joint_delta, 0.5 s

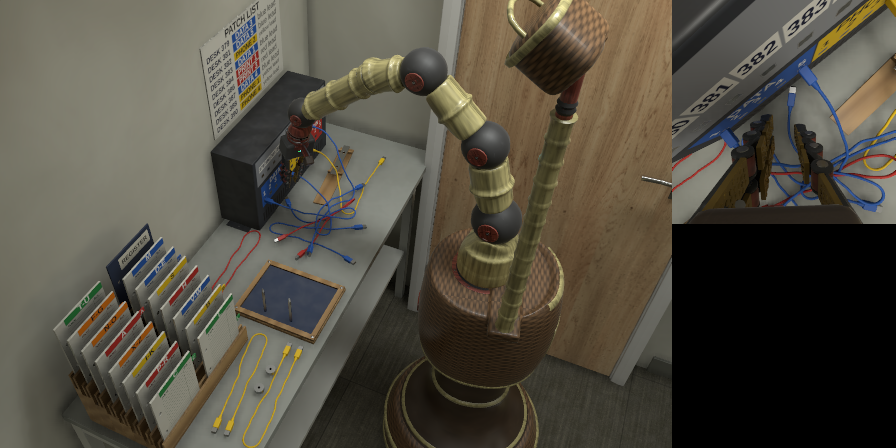R joints 18 17 23 91 -4 37 34, 642 -206 948, 20 -11 -97, -74 -66 -8, 24. Torso joints 166. Camera 165 1292 2308, 16 -69 -71, -98 -22 0

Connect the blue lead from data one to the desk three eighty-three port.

R501555526483507462550491
